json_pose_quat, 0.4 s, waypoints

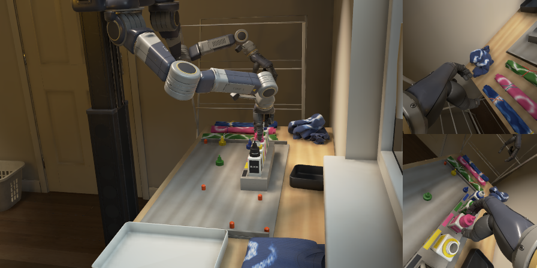R 493 -61 149, -1 -1 -100, -16 99 -1, 38, tips 15 20 125, 24 73 126, 6 73 125, -10 40 66, -21 39 59. L 463 459 228, 0 0 -100, -97 26 0, 60, tips 15 -9 124, 24 -84 125, 7 -84 125, -10 -40 66, -22 -39 60. Base. Camera 652 -1601 674, -22 92 -32, 97 22 -5
{"right": {"position": [0.493, -0.061, 0.149], "rotation": [0.003, 0.078, -0.997, 0.003], "gripper": 0.038, "thumb": [0.015, 0.020, 0.125], "index": [0.024, 0.073, 0.126], "middle": [0.006, 0.073, 0.125], "ring": [-0.010, 0.040, 0.066], "little": [-0.021, 0.039, 0.059]}, "left": {"position": [0.463, 0.459, 0.228], "rotation": [0.000, 0.608, -0.794, 0.001], "gripper": 0.060, "thumb": [0.015, -0.009, 0.124], "index": [0.024, -0.084, 0.125], "middle": [0.007, -0.084, 0.125], "ring": [-0.010, -0.040, 0.066], "little": [-0.022, -0.039, 0.060]}, "base": [0.000, 0.000, 0.000]}

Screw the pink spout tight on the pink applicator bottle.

{"right": {"position": [0.492, -0.059, 0.149], "rotation": [-0.001, 0.493, -0.870, 0.003], "index": [0.024, 0.074, 0.126], "ring": [-0.010, 0.040, 0.065], "little": [-0.021, 0.039, 0.060]}, "left": {"position": [0.463, 0.459, 0.227], "rotation": [0.001, 0.608, -0.794, 0.001], "little": [-0.021, -0.039, 0.060]}}
